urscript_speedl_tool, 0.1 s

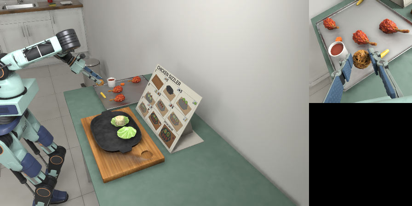R -368 708 1421, 73 68 7, 9 0 -100, 42. Base. Camera 807, 0 53 85, 100 1 0

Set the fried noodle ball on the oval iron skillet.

speedl(in_tool([0.093, 0.203, 0.020, 0.00, 0.00, 0.00]), a=5)
rq_move(182)
set_base([0.000, 0.000, 0.00])
